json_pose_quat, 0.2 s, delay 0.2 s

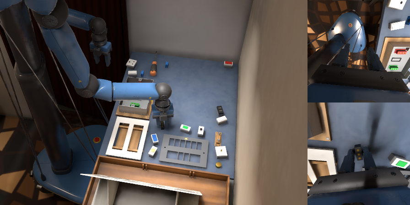R 458 -198 840, 0 0 -100, 100 3 0, 27. L 190 138 947, 0 0 -100, 91 -42 0, 48. Base. Camera 326 -1262 2214, 6 66 -75, 100 -9 0
{"right": {"position": [0.458, -0.198, 0.840], "rotation": [0.002, 0.698, 0.716, 0.001], "gripper": 0.027}, "left": {"position": [0.190, 0.138, 0.947], "rotation": [0.001, -0.844, -0.536, -0.001], "gripper": 0.048}, "base": [0.000, 0.000, 0.000]}

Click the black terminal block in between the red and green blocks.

{"right": {"gripper": 0.000}, "left": {"position": [0.191, 0.138, 0.947]}}
